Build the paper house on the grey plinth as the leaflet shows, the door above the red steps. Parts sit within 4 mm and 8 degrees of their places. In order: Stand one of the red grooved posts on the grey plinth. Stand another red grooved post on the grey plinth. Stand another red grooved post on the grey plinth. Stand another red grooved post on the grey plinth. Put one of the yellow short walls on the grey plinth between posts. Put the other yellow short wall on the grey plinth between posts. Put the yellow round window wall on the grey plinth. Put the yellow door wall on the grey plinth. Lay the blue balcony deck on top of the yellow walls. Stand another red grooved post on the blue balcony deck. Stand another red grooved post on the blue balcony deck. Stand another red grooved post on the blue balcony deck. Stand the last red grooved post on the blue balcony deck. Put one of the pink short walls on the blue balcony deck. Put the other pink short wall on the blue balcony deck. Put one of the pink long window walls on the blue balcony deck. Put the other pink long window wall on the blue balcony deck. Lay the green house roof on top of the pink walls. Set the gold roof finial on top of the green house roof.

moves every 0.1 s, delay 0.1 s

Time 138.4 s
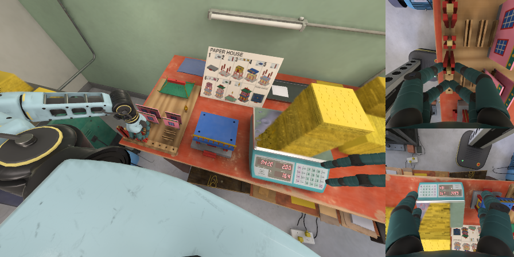C560 R591573262500600500403500522112t519434631i519566631m481566631r481434631e622539195 L441637325500600500528500596014t519513630i519484631m481494628r481505628e384550285 E525560

L530451508i500522490m500512494r500488493
L545455513t500486494i500523489m500513493r500487493
L555462516
L562468518i500524489m500514493r500486493
L565471518
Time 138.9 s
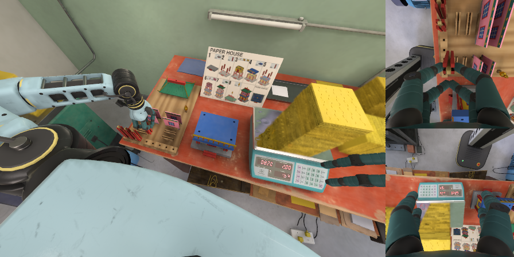C560 R591573262500600500403500522112t519434631i519566631m481566631r481434631e622539195 L456620329500600500528500596013t519513630i519484631m481494628r481505628e390551299 E525560

L566473518e546499561
L567474516e552495557
L567475514
L568476512i500523490m500513494r500487493
L569478510
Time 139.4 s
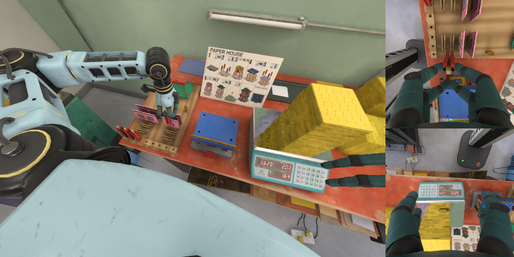C560 R591573261500600500403500522112t519434631i519566631m481566631r481434631e621539195 L482610336499600499528501596013t519513630i519484631m481494628r481505628e410550321 E525560

L570480507t500487495i500522490m500512494r500488493
L570481505
L570483502
L571484499t500488495i500521491m500511494r500489494
L571486496e569490509
